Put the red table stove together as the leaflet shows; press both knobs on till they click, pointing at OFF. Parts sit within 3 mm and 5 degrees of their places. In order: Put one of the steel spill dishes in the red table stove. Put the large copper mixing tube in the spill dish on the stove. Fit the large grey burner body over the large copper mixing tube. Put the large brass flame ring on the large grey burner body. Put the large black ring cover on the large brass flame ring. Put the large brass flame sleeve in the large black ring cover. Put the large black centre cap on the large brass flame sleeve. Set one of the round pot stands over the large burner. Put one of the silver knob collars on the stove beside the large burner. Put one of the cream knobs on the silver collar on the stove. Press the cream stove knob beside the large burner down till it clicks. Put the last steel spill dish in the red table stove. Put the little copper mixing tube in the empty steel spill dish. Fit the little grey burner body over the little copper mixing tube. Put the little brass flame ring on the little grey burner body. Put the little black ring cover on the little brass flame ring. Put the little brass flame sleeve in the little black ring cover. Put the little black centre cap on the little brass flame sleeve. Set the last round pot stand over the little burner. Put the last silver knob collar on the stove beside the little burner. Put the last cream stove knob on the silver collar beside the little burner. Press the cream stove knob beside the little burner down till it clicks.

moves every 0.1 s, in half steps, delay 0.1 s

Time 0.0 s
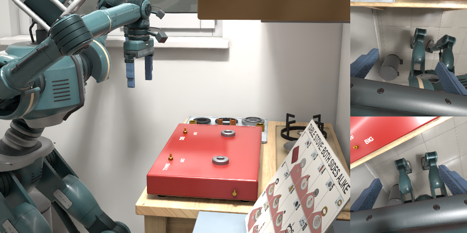C515 R474583645500600500464500407110e438539579 L467572712501600500464500407110e436532780

hold
R500494500 L500494500
R500480500e500482500 L500480500e500482500
R500464500e500464500 L500464500e500464500
R500450500e500452500 L500452500e500452500
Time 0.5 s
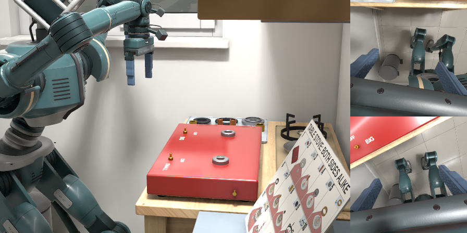C515 R474579645500600500464500407110e437535580 L468567712501600499464500407110e436528779

R500450500e500452502 L500450500e498452498
R500454500e500456502 L500452500e500456498
R500464500e500460498 L500464500e502460502
R500482500e502474498 L500482500e502474504
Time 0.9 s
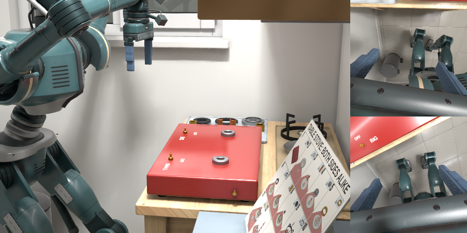C515 R474569645500600500464500407110e437526580 L467558712501600500464500407110e436519779

hold
hold
hold
hold
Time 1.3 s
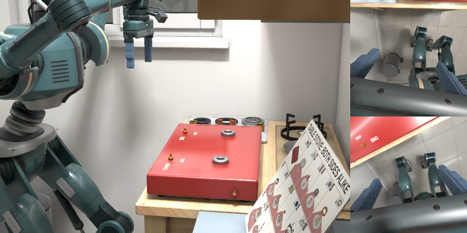C515 R474569645499600500464500407110e438524579 L468557712501600500464500407110e436518780

hold
B507499498
L500500500 B520497495
B536495491
B548494489
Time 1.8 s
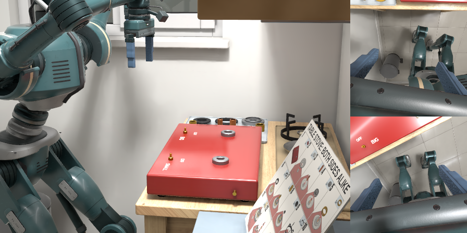C515 R478569642500600500463500407110e443524575 L472557709501600499463500407110e444518775

B555493487
B554492487
B547493488
B534495492
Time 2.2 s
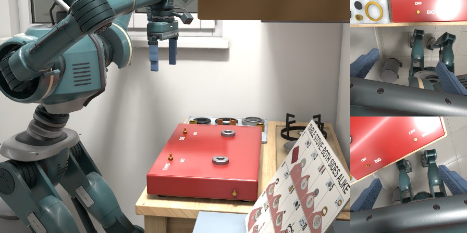C515 R497569627499600500459500409110e459524562 L494557695501600500459500409110e467517762

B518498496
hold
hold
hold
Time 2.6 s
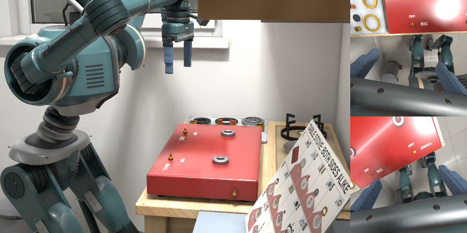C515 R502569622499600500458500409110e462524559 L500557690500600500458500409110e472517759

hold
hold
hold
hold
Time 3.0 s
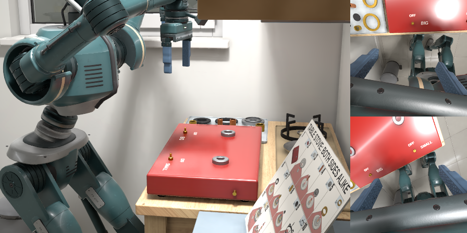C515 R502569623500600500458500409110e462524559 L499557690501600500458500409110e472517759

hold
L506498502498496500500
L514496504494492498500
L522496506490488496500e496516514
L530494510486484496500e494522518
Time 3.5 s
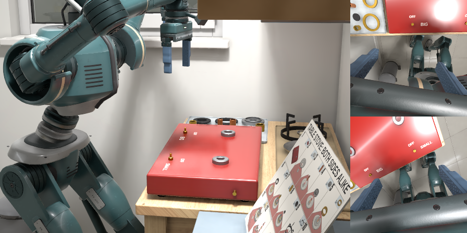C515 R502569623500600500458500409110e462524559 L501557691501600497462498408110e472519761

L540492513482478496500e494528522
L550492517478474496500e496536526
L558494521476470494500e498542526
L564496525474466494500e500548528
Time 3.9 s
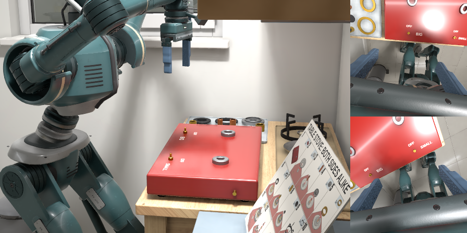C515 R502569623500600500458500409110e462524559 L510555694506598483478485404110e471527766

L570500529472464496500e506554526
L576506533470462498500e508560526
L582514537470462500500
L586522535472462502500
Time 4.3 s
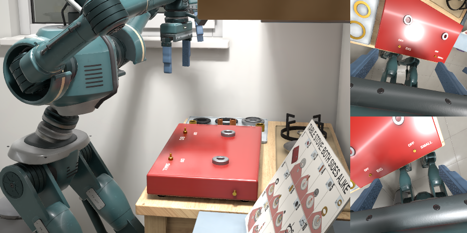C515 R502569623500600500458500409110e462524559 L526555701515593465503464407110e473539771

L588530533474462504500e526562512
L590538529474462506500e534568508
L592548523478464506500e538564502
L592554515482466508500e542556495
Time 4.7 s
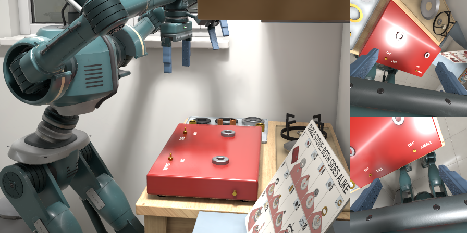C515 R502569623500600500458500409110e462524559 L547564708523584451531446422110e479552772

L590558505486468508500e548550489
L586560497488472508500e550542485
L580560491494474508500
L576558485498476508500
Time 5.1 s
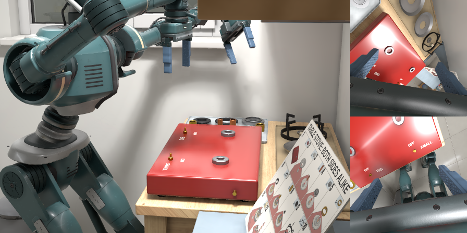C515 R502569623500600500458500409110e462524559 L563575708527582449548442434110e490562769

Re500500498 L572556479500480506500e552520471
L568548477504482504500e548510471
Re500498498 L564540477506482500500e544502471
L556542477508484500500e542502471
